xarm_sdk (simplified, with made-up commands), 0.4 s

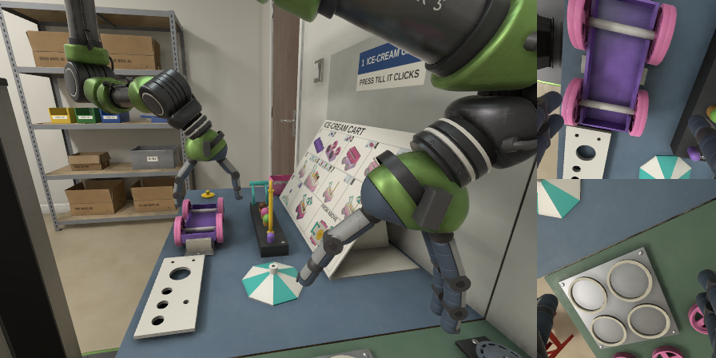R 552 -342 119, -17 5 -98, 93 -33 -17, 126, tips 0 -75 146, 12 74 147, -12 74 147. L 357 14 107, 0 -1 -100, 99 10 -1, 118, tips 0 68 145, 12 -67 146, -12 -67 146. Base. Camera 399 -541 313, 17 94 -29, 99 -17 1
right.set_servo_cartesian([551.7, -342.1, 119.2, -169.9, 0.6, 70.4])
right.set_gripper_position(850)
right.move_thumb(0.0, -74.9, 145.6)
right.move_index(11.5, 73.6, 146.7)
right.move_middle(-11.5, 73.6, 146.7)
left.set_servo_cartesian([356.9, 14.4, 106.9, -179.7, 0.6, 96.0])
left.set_gripper_position(796)
left.move_thumb(0.0, 68.2, 145.4)
left.move_index(11.5, -67.2, 146.5)
left.move_middle(-11.5, -66.9, 146.3)
base.move(0.0, 0.0, 0.0)

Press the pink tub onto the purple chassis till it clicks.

right.set_servo_cartesian([552.1, -342.2, 119.0, -169.9, 0.6, 70.4])
left.set_servo_cartesian([421.9, 101.2, 124.7, -179.6, 2.3, 115.1])
left.set_gripper_position(793)
left.move_thumb(0.0, 68.1, 145.4)
left.move_index(11.5, -66.2, 146.6)
left.move_middle(-11.5, -66.4, 146.3)
base.move(0.1, 0.0, 0.0)
